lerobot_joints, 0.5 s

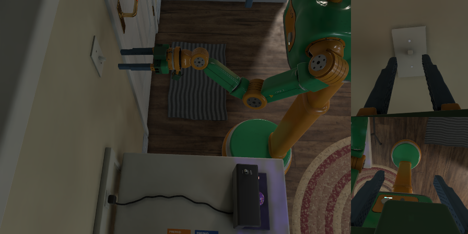R joints 155 5 -109 66 -26 108 -120, 273 -24 592, 0 0 -100, 0 -100 0, 80. L joints 36 0 -21 84 156 40 -148, 620 100 433, 100 -1 -9, 1 100 0, 40. Torso joints 945. Camera 414 649 1248, 5 -41 -91, -100 -5 -3
{"right_j1.pos": 155.2, "right_j2.pos": 5.1, "right_j3.pos": -109.0, "right_j4.pos": 66.0, "right_j5.pos": -26.4, "right_j6.pos": 108.1, "right_j7.pos": -119.8, "right_grip.pos": 100, "left_j1.pos": 36.0, "left_j2.pos": -0.3, "left_j3.pos": -20.7, "left_j4.pos": 84.4, "left_j5.pos": 156.1, "left_j6.pos": 39.5, "left_j7.pos": -147.8, "left_grip.pos": 50, "t1.pos": 944.7}

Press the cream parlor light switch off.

{"right_j1.pos": 155.1, "right_j2.pos": 5.1, "right_j3.pos": -109.1, "right_j4.pos": 66.0, "right_j5.pos": -26.5, "right_j6.pos": 108.1, "right_j7.pos": -119.9, "right_grip.pos": 100, "left_j1.pos": 28.6, "left_j2.pos": 0.4, "left_j3.pos": -21.0, "left_j4.pos": 89.3, "left_j5.pos": 152.0, "left_j6.pos": 37.3, "left_j7.pos": -145.3, "left_grip.pos": 100, "t1.pos": 944.8}
